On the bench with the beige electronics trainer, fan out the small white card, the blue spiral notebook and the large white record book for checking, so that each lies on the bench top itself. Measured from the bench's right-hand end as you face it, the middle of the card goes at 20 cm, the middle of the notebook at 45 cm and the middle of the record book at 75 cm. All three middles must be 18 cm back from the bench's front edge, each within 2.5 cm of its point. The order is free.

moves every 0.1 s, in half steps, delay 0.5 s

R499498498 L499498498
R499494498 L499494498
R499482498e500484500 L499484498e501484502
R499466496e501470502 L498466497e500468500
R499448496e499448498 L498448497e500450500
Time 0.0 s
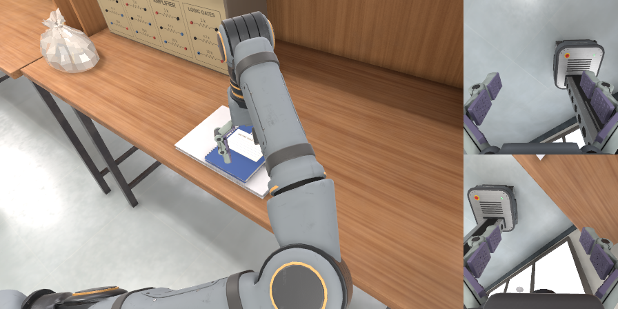C545 R496615362500600500600500506106e505594291 L291649366500600500600500506106e272567291

R499434496e491422494 L499434496e506440498
R499434498e491422494 L501434497e507438500
R498434497e495428496 L499436498e506438501
R499440498e497438499 L499440498e502440503
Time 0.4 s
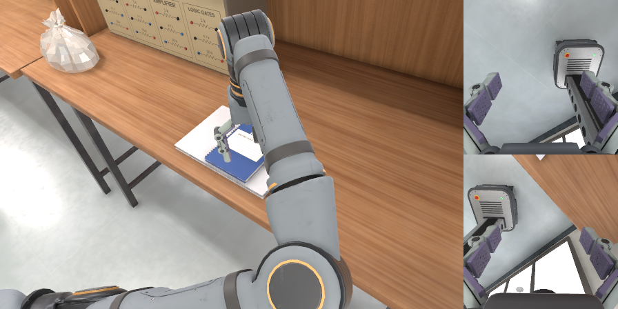C545 R496613363500600500600500506106e505593290 L291648367500600500600500505106e272566291

R499440498e499440498 L499442498e501442502
R499442498e500444500 L499444498e501444502
R499442498e500442500 L498444497e501444502
R498444497e501448502 L498444497e499444503
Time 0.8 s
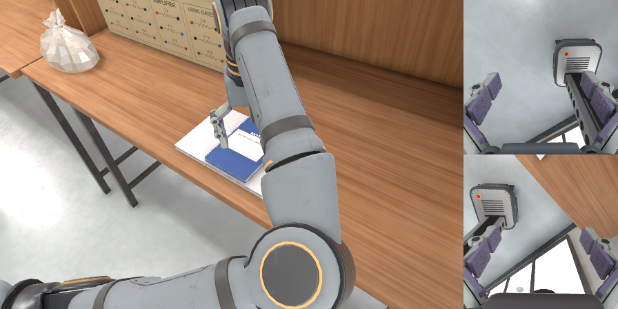C545 R496604362500600500600500506106e504583290 L292638366500600500600500505106e273558291

R501452497e507466507 L498452497e496448505
R499468496e511484510 L499468498e496462505
hold
hold
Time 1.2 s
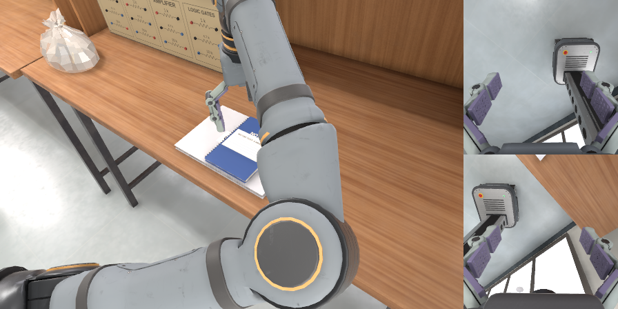C545 R496594362500600500600500506106e504573289 L292629366500600500600500505106e273548291

R499498498
hold
hold
hold
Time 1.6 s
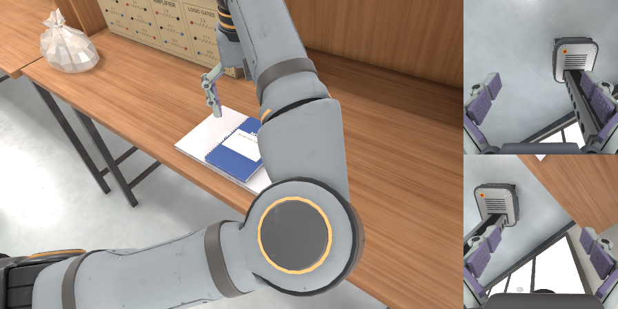C545 R496587362500600500600500505106e505567290 L291622366500600500600500506106e272540291

R500500500
R508512512503494501500
R519534533507484503500
R533564557511472505500
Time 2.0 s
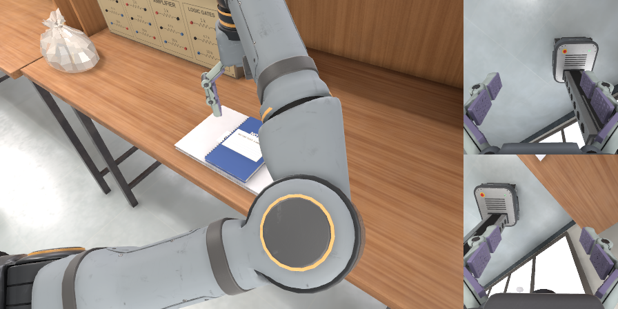C545 R496587363500600500600500505106e505566291 L291622367500600500600500505106e272539292

R547598582513462508500
R555634598514454507500
R559668605515448505500e510624558
R558698599514444500500e499646560
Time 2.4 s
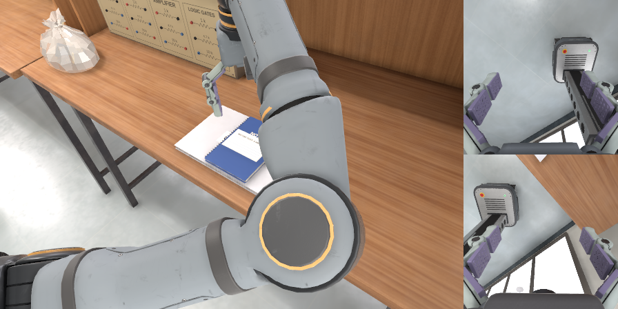C545 R497588364500600500600500507106e505566291 L291622366500600500600500505106e272539292

R549720585513442498500e487654556
R538730566508444495500e476650544
R524724544506446494500
R513702523502454492500
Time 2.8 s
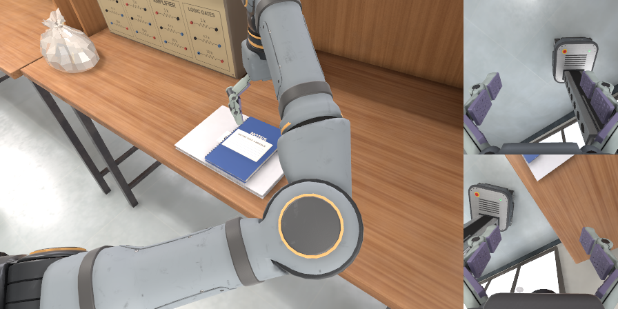C545 R504604377494600506596504528106e508577297 L291621367500600500600500505106e272539292

R503668508500462493500
R497620499498472494500
R497568495
hold
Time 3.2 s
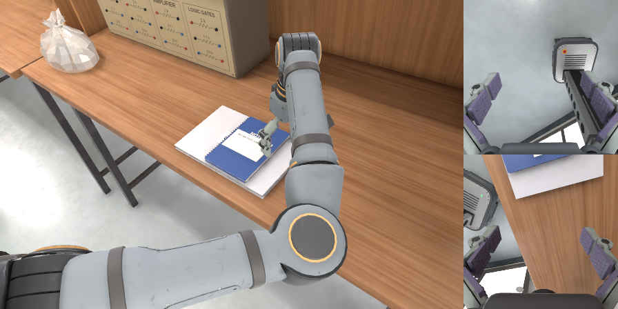C545 R512640391490599509582503557106e507601307 L292622367500600500600500505106e272539291

R498506497
hold
hold
hold
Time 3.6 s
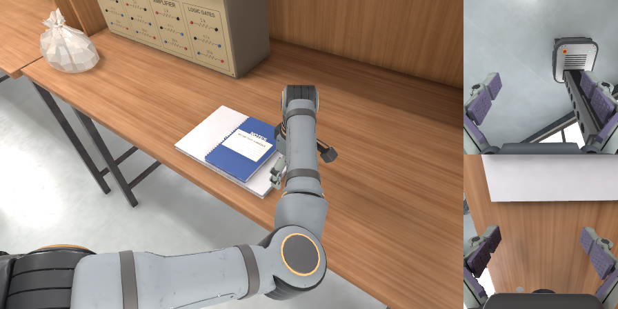C545 R513666393491599507568501573106e501618310 L292621367500600500600500505106e272539291

hold
hold
R498496494
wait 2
R498496497
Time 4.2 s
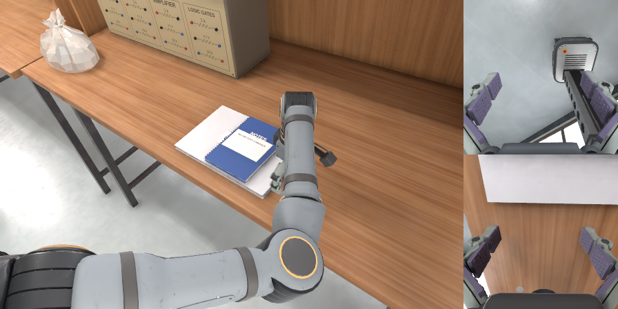C545 R513669393492599507567500574106e500620309 L292621367500600500600500505106e272539291

hold
hold
hold
R497520499
R494540502
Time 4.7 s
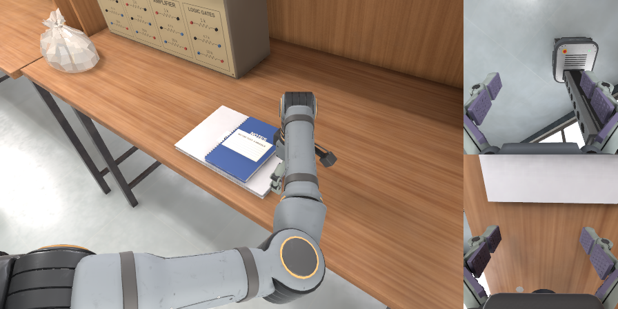C545 R513668392492599507567500574106e501619309 L292621367500600500600500505106e272539291

R488552510
R483546518
R480528525
R477512527
R472502530
R468498535
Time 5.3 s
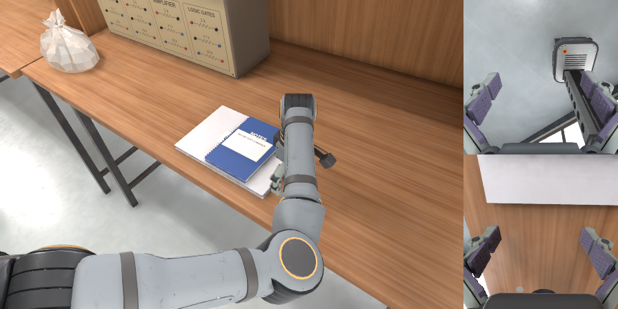C545 R513671392492599507567501574106e500621309 L291621366500600500600500505106e272539291

R461498547
R453498560
R445498570
R438498577
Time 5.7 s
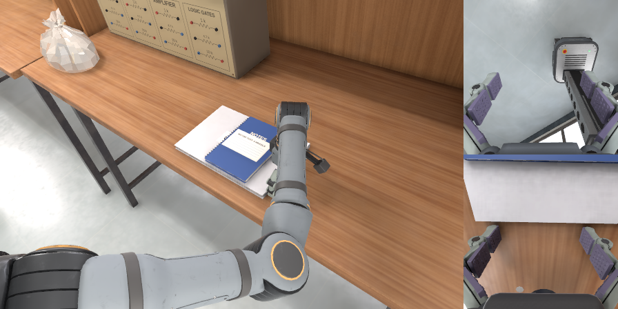C545 R510677396492599506567501574106e495627314 L292621367500600500600500505106e272539291

R439498574
R442496569
R452496558
R462496544
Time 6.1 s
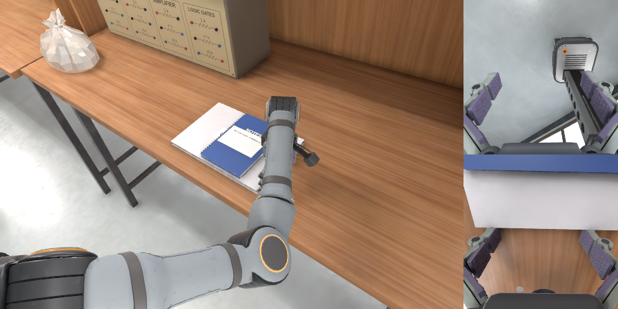C545 R505677403492599506567501574106e489632321 L292621366500600500600500505106e272539291

R475496528
hold
hold
hold
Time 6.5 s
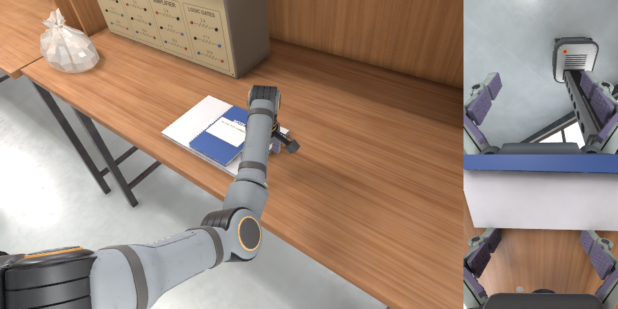C545 R496678415492599506567501574106e478633334 L291621367500600500600500505106e272539291

R502480496
R502462496503500501500
R490442514510500508500
R471434536515500516500
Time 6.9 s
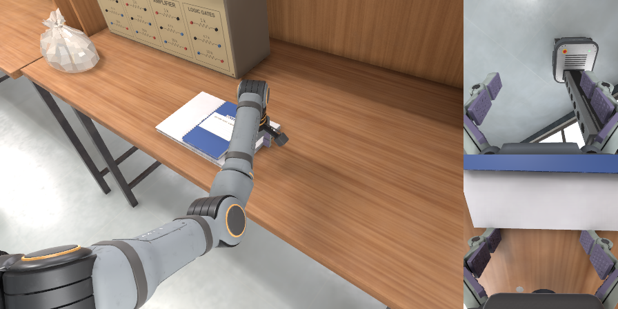C545 R491677421492600506567501574106e473632340 L291621367500600500600500505106e272539291

R450442569524500525500
R433458592528500532500
R422478607533500536500
R419492610533500536500
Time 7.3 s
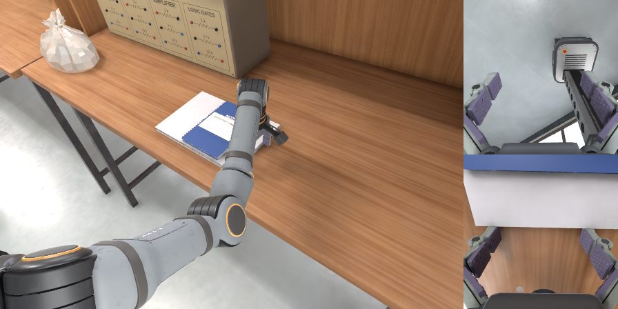C545 R491674421492599507567500574106e474631340 L291622367500600500600500505106e272539291

R428506598532500534500
R442516579528502527500
R463516549519502518500
hold
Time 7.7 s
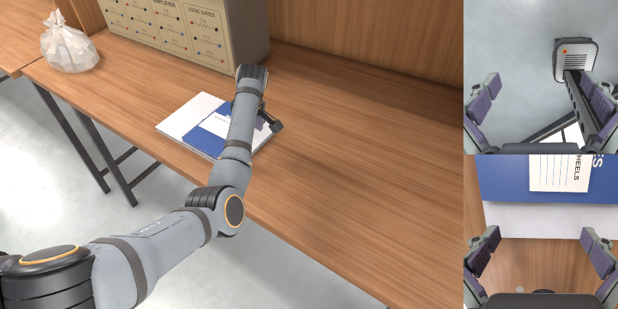C545 R485666430481597517567500574106e472628344 L291621366500600500600500505106e272539291

hold
hold
hold
hold
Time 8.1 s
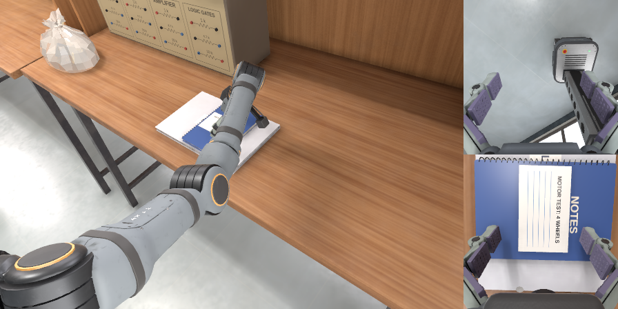C545 R473667446463587532567501574106e466621351 L291622367500600500600500505106e272539291

hold
R501512497
R502524496
R510526489497500495500
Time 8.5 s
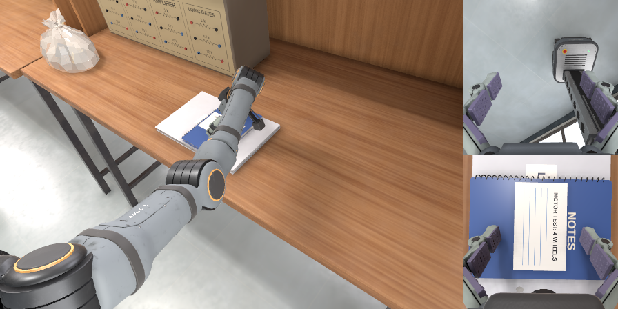C545 R470668450460584536567501574106e465620352 L291621367500600500600500505106e272539291

R522516479492500488500
R537514461482500480500
R550514453477500477500
R561516443474500472500
R569516438470500469500
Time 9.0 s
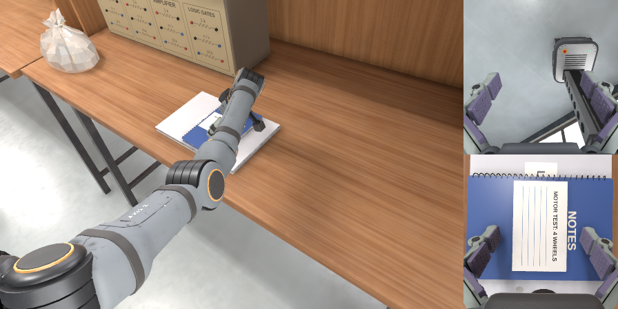C545 R471670450460584536567501574106e465620352 L291621367500600500600500505106e272539291

R571516434469500468500
R570516435469500468500
R561516443474500472500
R552514452477500477500
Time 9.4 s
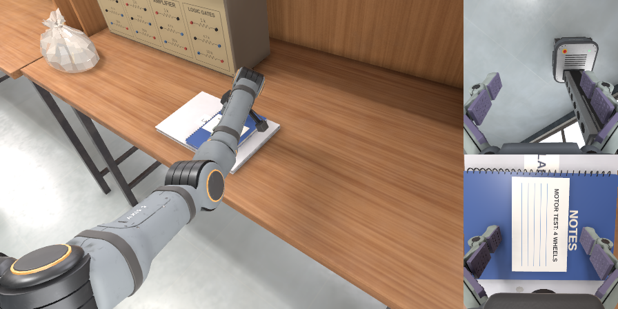C545 R474670446466589531567500574106e466620352 L291622366500600500600500505106e272539291

R543516460485500484500
R536516464
R533516466
R531516467
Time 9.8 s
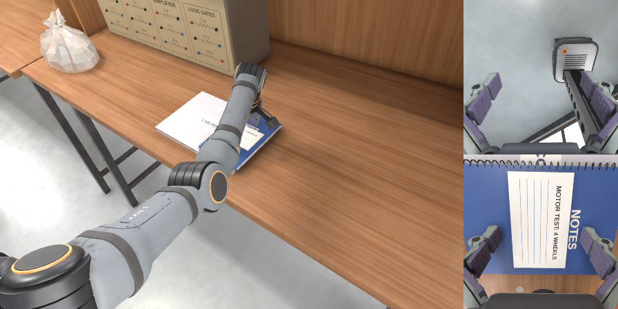C545 R485671437482597516567500574106e467620351 L291622366500600500600500505106e272539291

R531516470
R530516473497500499500
R536518467494500494500
R538518463489500490500
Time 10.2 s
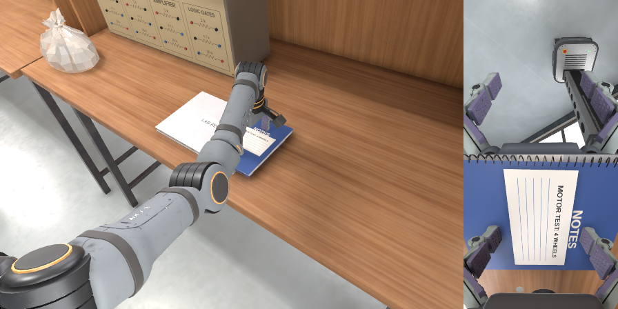C545 R492672431493600507567500574106e468621351 L291622366500600500600500505106e272539291

R547518455486500485500
R556520447483500482500 L503498498
R561522443483500482500
R561526440481500482500
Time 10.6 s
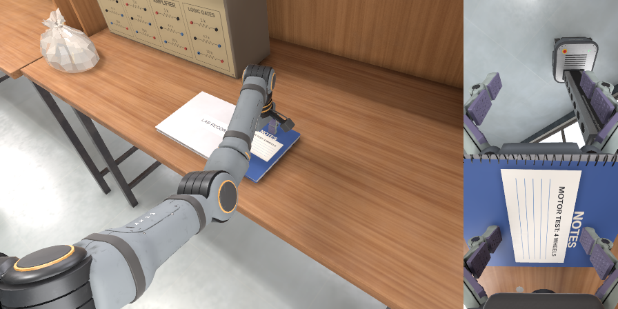C545 R497672426493600507567500574106e471623347 L291622366500600500600500505106e272539291

R563526439481500482500
R561526440481500482500
R563526439481500482500
R565522443483500485500
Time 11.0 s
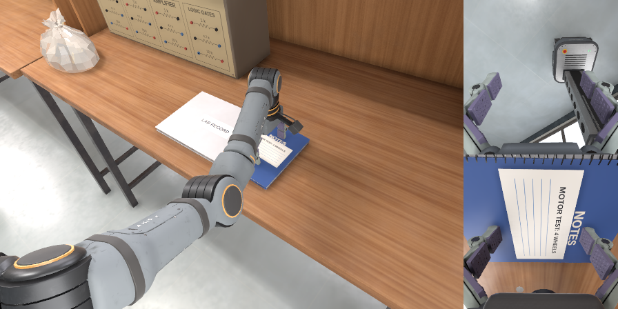C545 R504673420501600500567499574106e474625344 L291622366500600500600500505106e272539291

R555512449488500489500
R547512455
R533510466
R519506478
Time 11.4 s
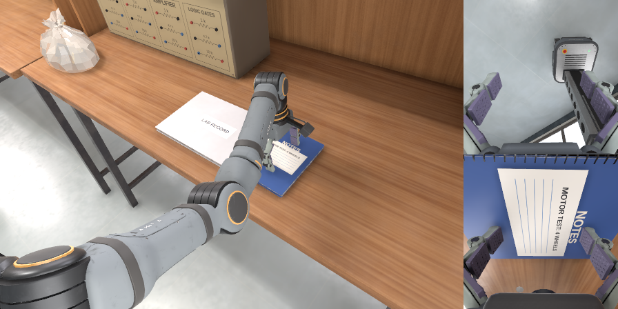C545 R513675411511599492567499575106e477626341 L291622366500600500600500505106e272539291

hold
hold
hold
hold
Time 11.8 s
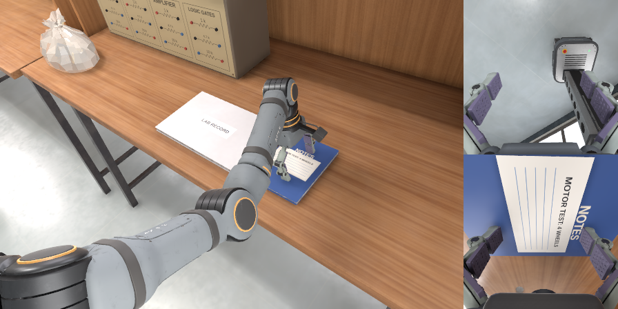C545 R521675405516598487566499575106e479627339 L291622366500600500600500505106e272539291

R501490494
R501476497497502499490
R500474500
R499480503500500500491
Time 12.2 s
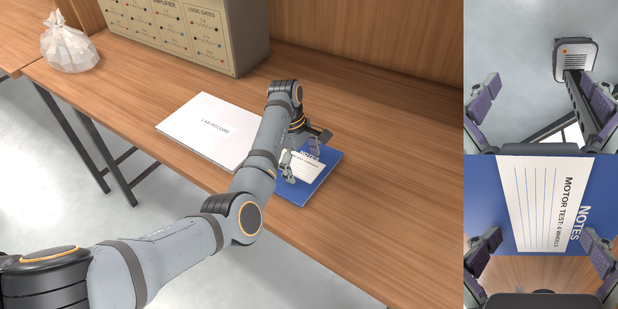C545 R523675403517598486566499575106e481627337 L291622366500600500600500505106e272539291

hold
hold
R499498498
R499498498500500500489
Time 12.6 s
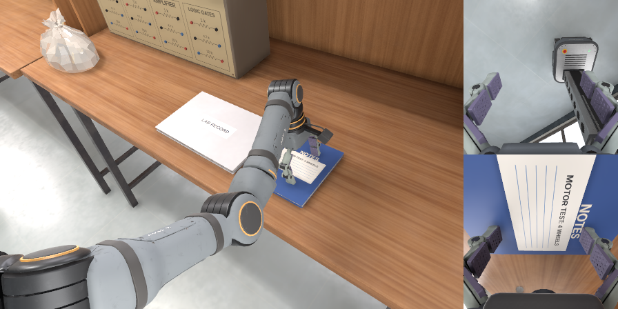C545 R523674403517597485567500575106e481627337 L292621366500600500600500505106e272539291

R499500498
hold
hold
hold
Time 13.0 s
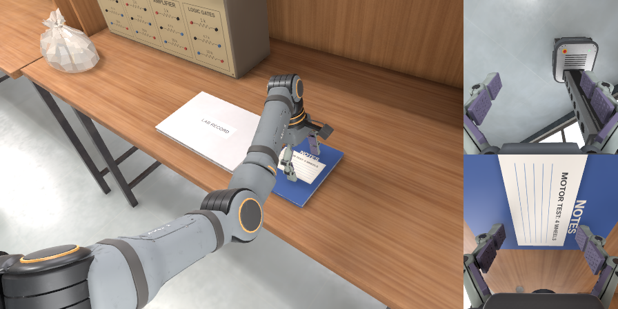C545 R523672403517597485567500575097e481626338 L292621366500600500600500505106e272539291

hold
R499498496500500500488
hold
hold
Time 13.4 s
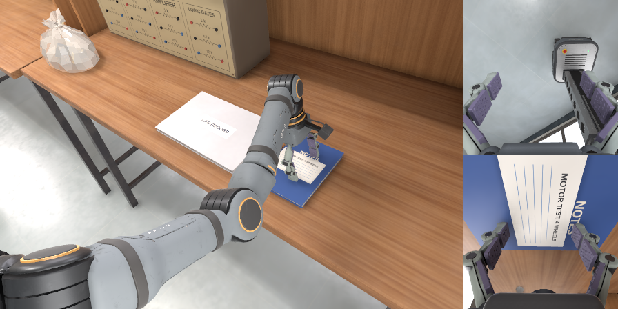C545 R523672404517597485567500575086e481626338 L292621366500600500600500505106e272539291

hold
R502500499
R501492497
R501482497
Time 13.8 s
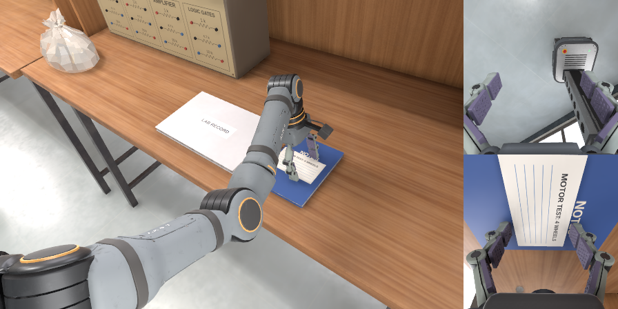C545 R523672403517597485567500575076e481625338 L291621366500600500600500505106e272539291

R504470495
R504466492
R504472492
hold
hold
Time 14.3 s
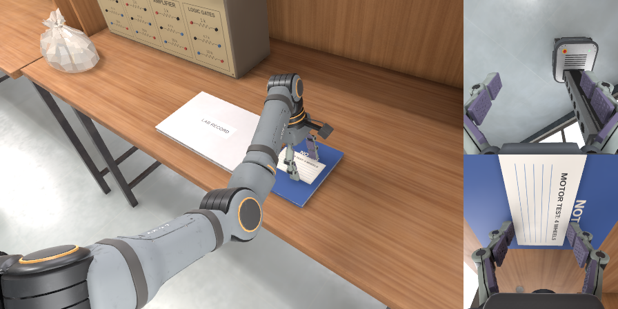C545 R523671403517597485567500575076e481625338 L292622366500600500600500505106e272539291

hold
hold
R524494475
R549492451
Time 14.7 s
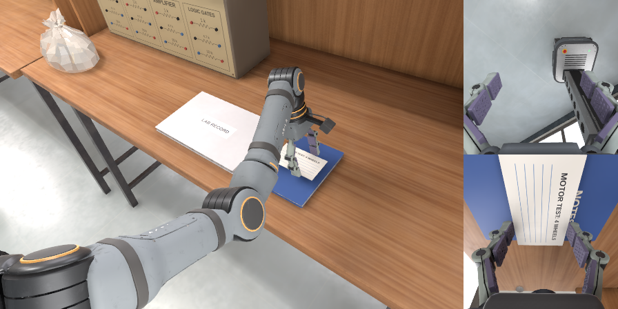C545 R524667403517597485567500575076e482625338 L292621366500600500600500505106e272539291

R578494422
R594496407
R603500399
R607502396
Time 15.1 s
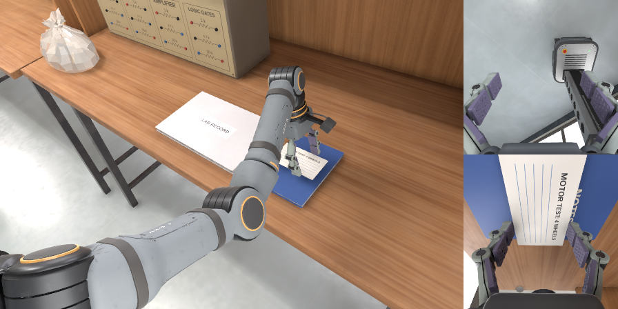C545 R524667403517597485567500575076e482624338 L292621367500600500600500505106e272539291

R605506397
R605508397
R603512399
R600518401
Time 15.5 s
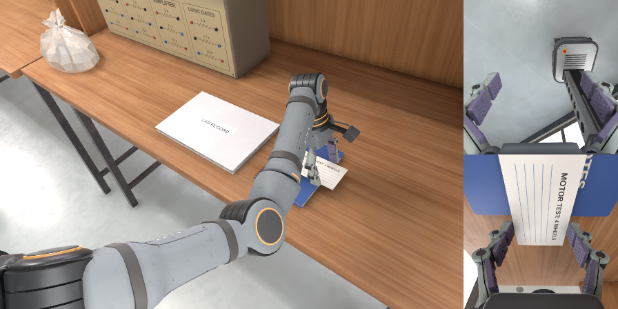C545 R539666389517597485567500575076e492622326 L292621366500600500600500505106e272539291

R585524415
R567530434
R540526459
R518520481
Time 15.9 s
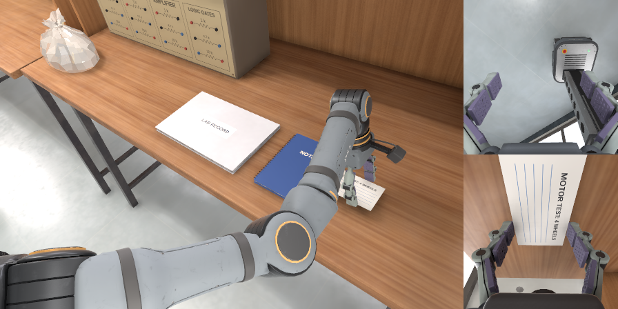C545 R554668375516597485567500575076e499618317 L292621366500600500600500505106e272539291

hold
hold
R496500498
hold
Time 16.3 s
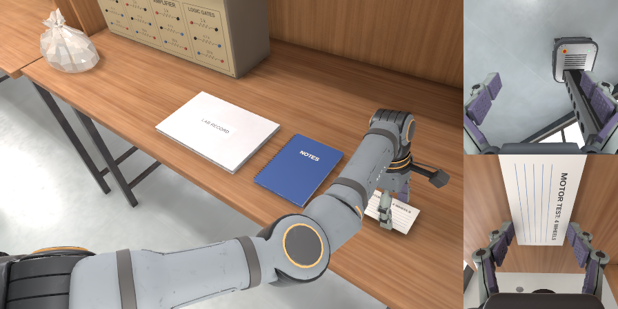C545 R569673361516598485567500574076e502613312 L292621366500600500600500505106e272539291

hold
hold
hold
hold
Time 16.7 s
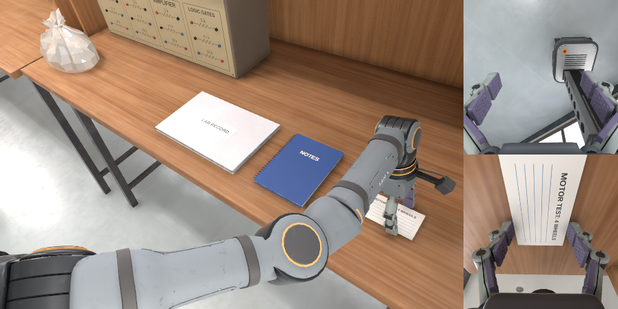C545 R570674361516597485567500575076e502613312 L292621367500600500600500505106e272539291

hold
R496496498
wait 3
R499496498500500500517
hold
hold
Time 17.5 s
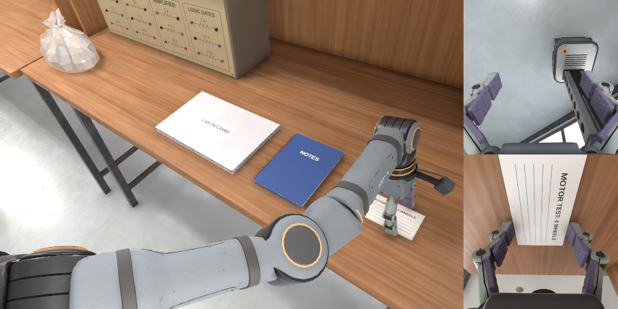C545 R570675361517597485567500575076e502613312 L292621366500600500600500505106e272539291

R496498498
hold
hold
R496482498500500500507
